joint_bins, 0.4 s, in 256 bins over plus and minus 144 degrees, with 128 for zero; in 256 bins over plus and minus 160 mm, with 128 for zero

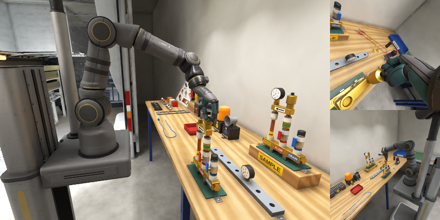R joints 12 6 10 109 -42 61 92, 455 -116 260, 0 0 -100, 27 -96 0, 0, tips 2 42 99, 22 51 106, 8 46 105. Torso joints 586. Base. Camera 188 -637 447, 20 94 -27, 98 -21 -1

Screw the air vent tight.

126 135 127 119 130 141 142 2 128 128 128 128 128 128 128 128 128 128 128 128 128
